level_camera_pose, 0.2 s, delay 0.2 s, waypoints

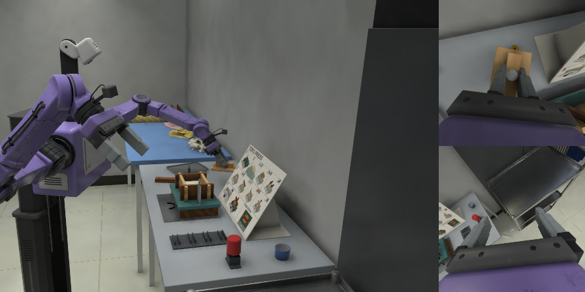R -189 281 877, 73 67 -13, -21 4 -98, 94. L 48 622 1873, 58 81 -10, -17 1 -98, 26. Base. Camera 1526, 1 27 96, 100 -3 0
R453570469573567487479504402094 L512655718558581490483501402026 B500500500

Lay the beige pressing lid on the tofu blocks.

L507648705554581477461500408014
